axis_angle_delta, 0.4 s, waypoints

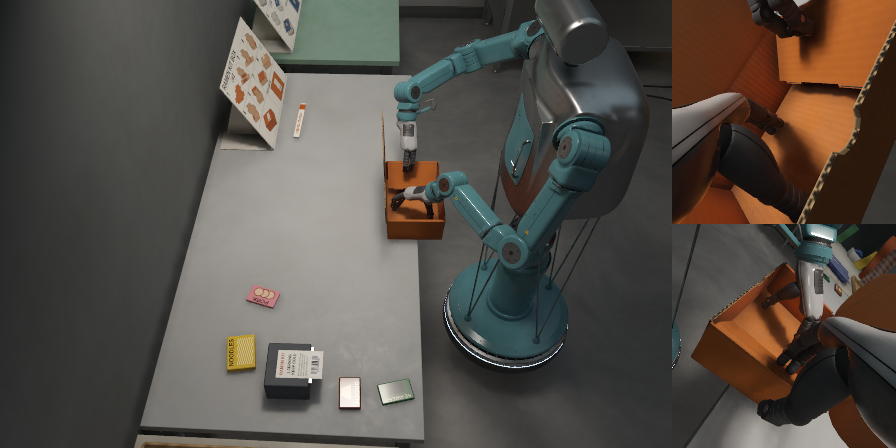R 418 -128 81, 1 1 -100, 3 100 1, 46, tips 15 16 124, 21 79 125, 4 77 124. L 404 33 15, 3 0 -100, -89 45 -2, 96, tips 15 12 123, 21 -106 124, 4 -107 125. Base. Camera 575 1351 1485, 4 -65 -76, -100 -3 -2

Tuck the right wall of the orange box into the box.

right position: 0.0 0.2 -3.7; rotation: -0.86 0.49 -0.11 0.7; gripper: 4.1; thumb: 0.0 0.6 0.0; index: 0.0 0.0 0.0; middle: 0.0 0.1 0.1
left position: -0.7 0.6 -1.7; rotation: 0.43 0.90 0.06 4.2; gripper: 8.7; thumb: 0.0 -0.2 0.0; index: 0.0 0.0 0.0; middle: -0.1 1.8 0.4
